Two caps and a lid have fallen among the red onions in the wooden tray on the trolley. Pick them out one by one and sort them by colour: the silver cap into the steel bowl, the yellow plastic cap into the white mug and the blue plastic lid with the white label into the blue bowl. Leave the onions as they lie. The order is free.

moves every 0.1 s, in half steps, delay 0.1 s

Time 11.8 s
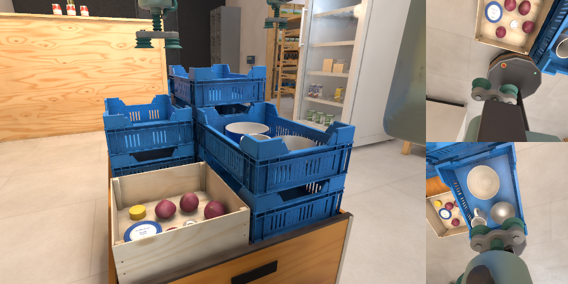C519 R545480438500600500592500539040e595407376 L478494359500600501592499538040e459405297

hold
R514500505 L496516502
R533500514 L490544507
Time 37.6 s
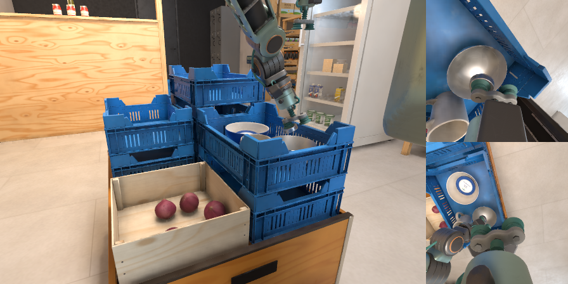C519 R568480448500600500592500539040e606404378 L560543413547587488570454445000e501453362

L500500498496504494500
L500500498494504492500
hold
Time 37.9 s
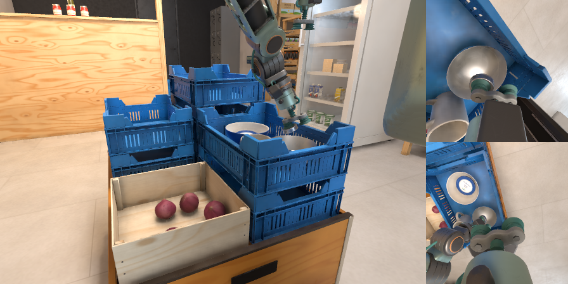C519 R568480448500600500592500539040e606404378 L560544413548587488570454445000e501453362

hold
L500520498e496518502
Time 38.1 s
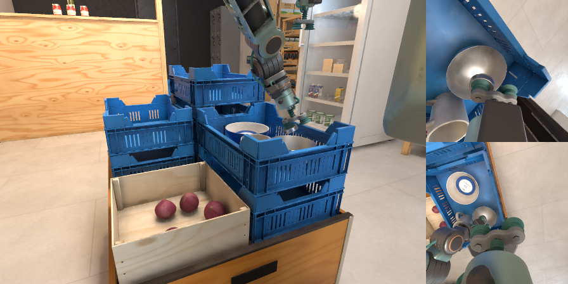C519 R568480448500600500592500539040e606404378 L560544413548586487569453445000e501454362

L498540498e502532506
L498556498498504498500e506544508
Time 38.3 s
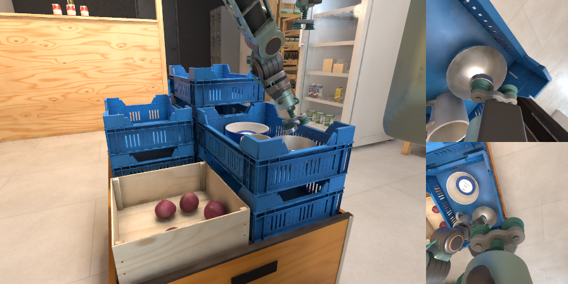C519 R568479447500600500592500539040e606404378 L560545412548586487569453445000e501455362

L498562498e506552508
L500558498500500502500e504552506
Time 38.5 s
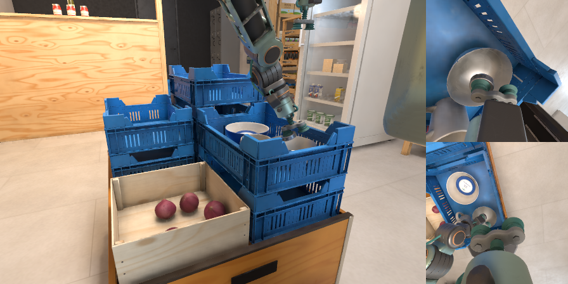C519 R568480448500600500592500539040e606404378 L560551412548587487569453445000e502458363

L500548498e506542504
L500536498
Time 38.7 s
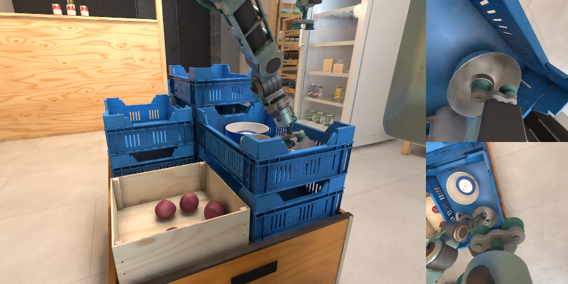C519 R568480448500600500592500539040e606404378 L560557412546588488570455444000e503463364

L500524500498502494530
L500512500
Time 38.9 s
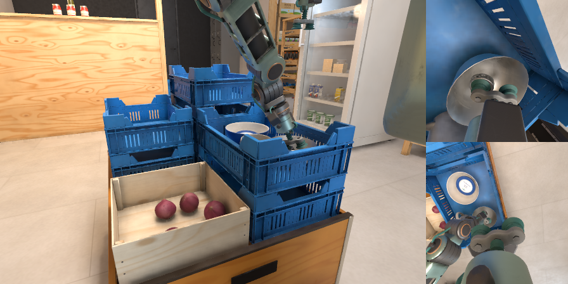C519 R568479448500600500592500539040e606404378 L560562412546588489571456444000e504466364

L500504498
L500500498496502496500
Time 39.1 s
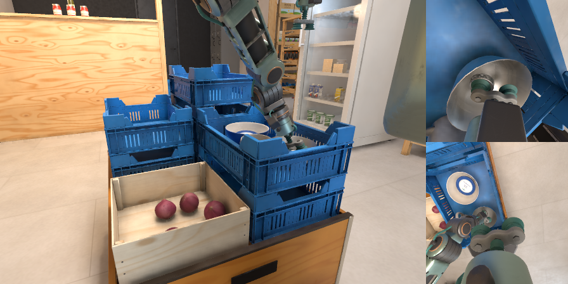C519 R568480448500600500592500539040e606404379 L560563412546588489571456444040e504468364

hold
hold
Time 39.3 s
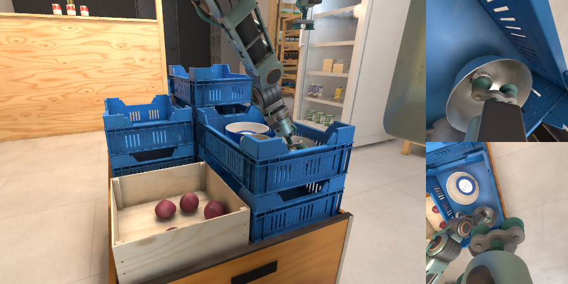C519 R568480448500600500592500539040e606404379 L560563412547587488570455445040e504468364

hold
L500488500
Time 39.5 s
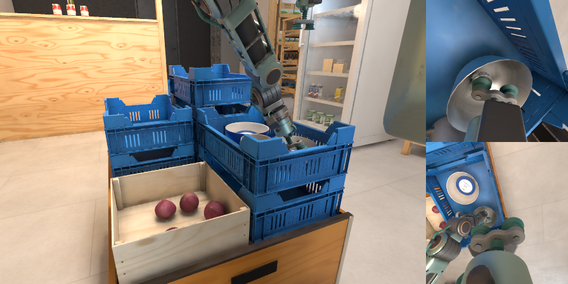C519 R568480448500600500592500539040e606404379 L560563412547587487569454445040e504468364

L500476500
L500460500
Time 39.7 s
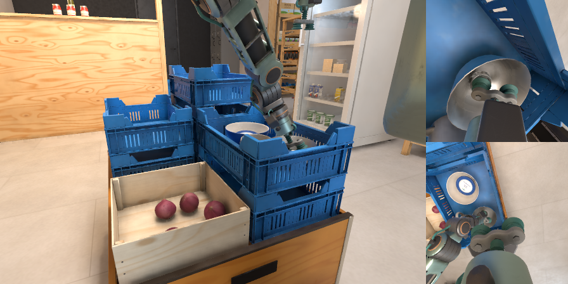C519 R568480448500600500592500539040e606404379 L560562412547587487569454445040e504468364

L500444498
L498428492500500502500
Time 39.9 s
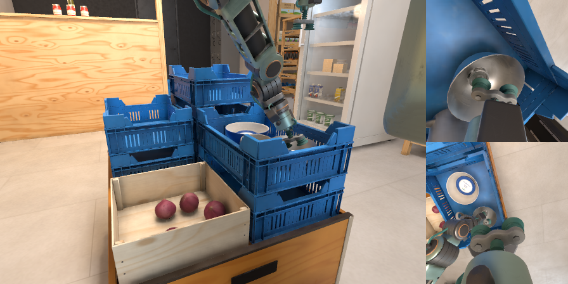C519 R568480448500600500592500539040e606404379 L560557412547587487569454445040e503465364

L495416484502500506500
L493410476502500508500
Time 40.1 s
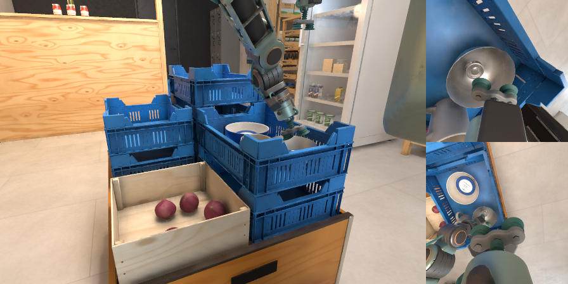C519 R568480448500600500592500539040e606404379 L560549411546588488570455444040e501458363

L490408469503500510500
L488410467501500510500
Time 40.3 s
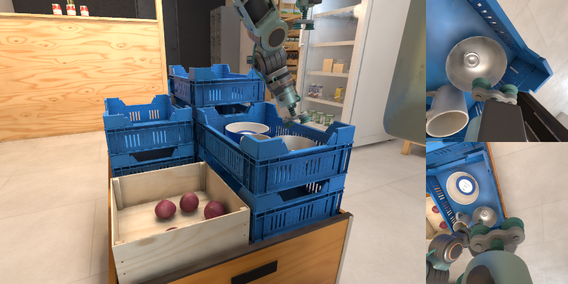C519 R568480448500600500592500539040e606404379 L559539408543589489571458444040e499449361

L490420469501500510500
L493438476500500508500
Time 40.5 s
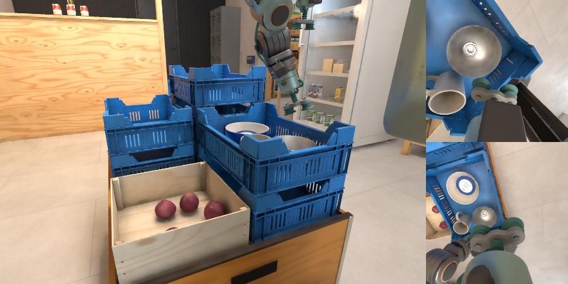C519 R568480448500600500592500539040e606404379 L557530405540591489573461444040e498440358

L495456482500500506500
L497476490500502504500
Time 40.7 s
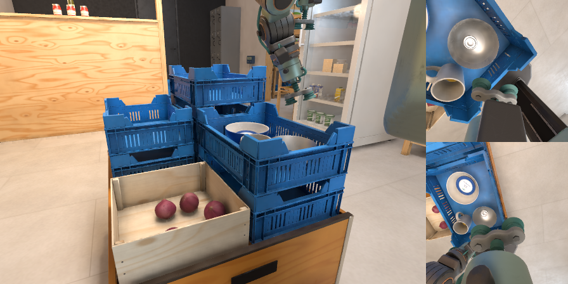C519 R568479448500600500592500539040e606404379 L557524402537592490574464444040e497433355

hold
hold
